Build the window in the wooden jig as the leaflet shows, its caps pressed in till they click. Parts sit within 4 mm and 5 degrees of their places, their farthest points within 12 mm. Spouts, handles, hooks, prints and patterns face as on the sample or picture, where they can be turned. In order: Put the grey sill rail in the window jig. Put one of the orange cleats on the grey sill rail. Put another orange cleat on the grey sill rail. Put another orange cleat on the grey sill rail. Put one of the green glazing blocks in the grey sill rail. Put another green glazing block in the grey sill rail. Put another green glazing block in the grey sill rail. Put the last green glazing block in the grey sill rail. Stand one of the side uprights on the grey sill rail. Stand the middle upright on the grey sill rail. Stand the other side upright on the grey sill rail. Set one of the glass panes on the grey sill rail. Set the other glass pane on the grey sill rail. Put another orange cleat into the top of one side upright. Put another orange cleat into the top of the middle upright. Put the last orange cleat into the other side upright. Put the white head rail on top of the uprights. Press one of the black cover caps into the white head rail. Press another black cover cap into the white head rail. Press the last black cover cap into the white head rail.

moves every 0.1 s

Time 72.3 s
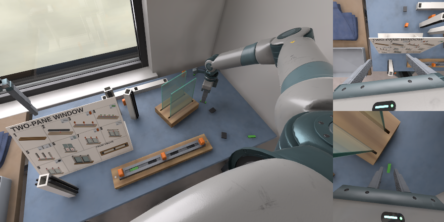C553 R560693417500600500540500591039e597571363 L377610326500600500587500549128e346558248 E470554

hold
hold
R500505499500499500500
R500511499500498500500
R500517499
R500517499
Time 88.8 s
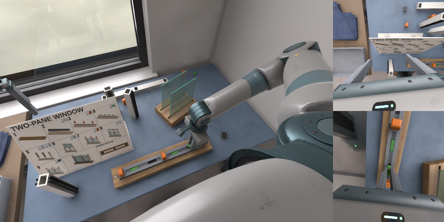C553 R532686338500600500464500593011e604578357 L377610326500600500587500549128e346558248 E470554

R500505499
R500506499
R500507499
R500507499e495501503
R500505499
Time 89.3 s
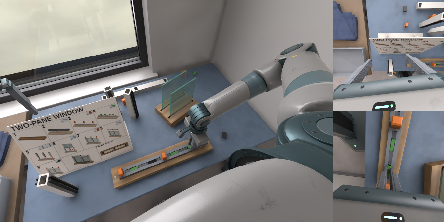C553 R532689338500600500464500593011e604579357 L377610326500600500587500549128e346558248 E470554

hold
hold
hold
R500500499500500500510
hold
hold
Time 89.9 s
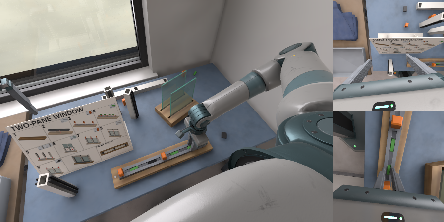C553 R532689338500600500464500593021e603579358 L377610326500600500587500549128e346558248 E470554

hold
hold
hold
R500491499
R500480500
R497461502
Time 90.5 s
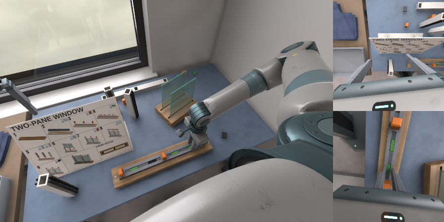C553 R532686339500600500464500593021e603578357 L377610326500600500587500549128e346558248 E470554

R493444503
R488429506
R483421509
R477418512e493461513
R473418514e486459516
